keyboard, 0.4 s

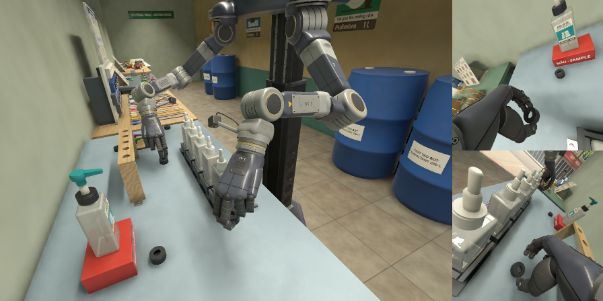R -267 371 723, 0 100 0, 40 0 -92, 47, tips 15 16 124, 24 78 125, 7 78 125, -10 40 66, -21 39 60. L -1 329 332, 0 100 0, 49 0 87, 26, tips 15 -26 124, 24 -68 125, 7 -66 124, -10 -41 58, -21 -40 52. Base. Camera 1222, -2 46 89, 100 5 0

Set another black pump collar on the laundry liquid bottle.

R> z2 L> a12 r79 w74 q9 x16 thumb 0 -3 0 index 0 1 0 middle -1 1 0 ring -1 -1 0 little 0 -1 -1
